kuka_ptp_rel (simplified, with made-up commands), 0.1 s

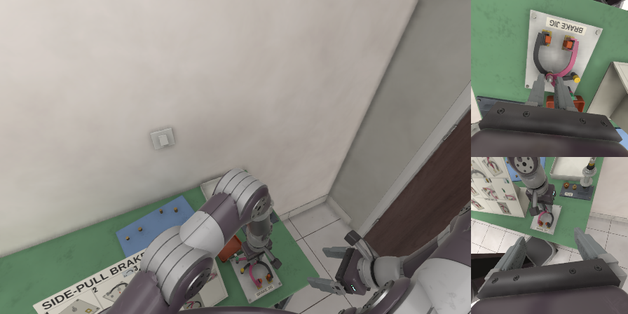R joints 53 0 49 124 63 44 15, 266 -234 254, 36 55 -75, 79 -61 -8, 94. L joints -40 64 7 96 0 13 67, 366 -68 58, 0 0 -100, -46 89 0, 23. Torso joints 829. Base. Camera 24 -2 909, 72 1 -70, 1 -100 0

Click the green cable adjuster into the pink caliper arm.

L: PTP_REL {A1 0.05, A2 -2.50, A3 -0.23, A4 1.56, A5 0.01, A6 1.15, A7 -0.24}
L: GRIP(44.6)
